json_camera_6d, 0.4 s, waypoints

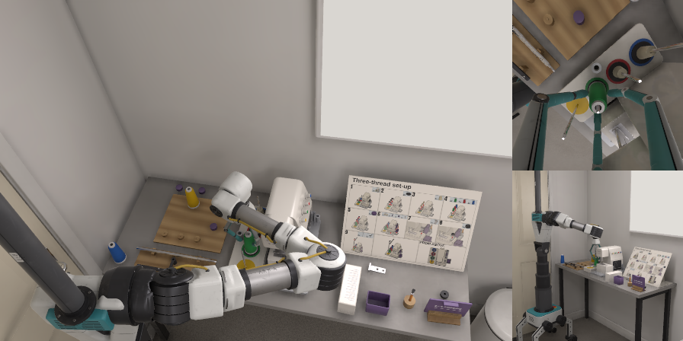R -26 234 1630, 12 63 77, 99 -16 -2, 45, tips 0 -29 199, 25 15 199, -25 14 200. Base. Camera 2281, -9 -63 -77
{"arm": {"position": [-0.026, 0.234, 1.630], "rotation": [-0.112, -0.759, 0.642, 0.987, -0.161, -0.018], "gripper": 0.045, "thumb": [0.000, -0.029, 0.199], "index": [0.025, 0.015, 0.199], "middle": [-0.025, 0.014, 0.200]}, "base": [0.000, 0.000, 0.000]}

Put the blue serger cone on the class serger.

{"arm": {"position": [-0.032, 0.210, 1.600], "rotation": [-0.129, -0.756, 0.641, 0.985, -0.173, -0.005], "gripper": 0.054, "thumb": [0.000, -0.033, 0.200], "index": [0.029, 0.017, 0.199], "middle": [-0.029, 0.016, 0.200]}, "base": [0.000, 0.000, 0.000]}
